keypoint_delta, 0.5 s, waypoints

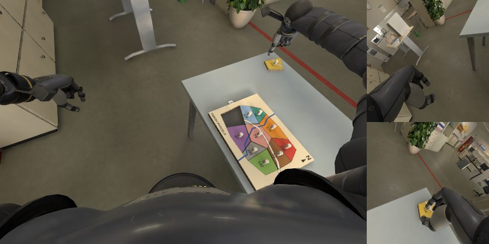R 415 441 617, 0 100 0, 57 0 82, 12, tips 15 28 124, 16 66 126, 6 43 74, -10 40 66, -21 39 60. L -337 384 273, 0 100 0, -14 0 -99, 12, tips 15 -27 124, 15 -66 126, 7 -43 74, -10 -40 66, -21 -39 59. Base. Head -6 62. Camera 547, 0 88 47, 100 0 0

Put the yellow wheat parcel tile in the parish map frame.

R574544519497501504502501500t500500501i500500500m500500500r500500500l500500500 L500500500500500505499501496t500500500i500500500m500500500r500500500l500500500 B500500500
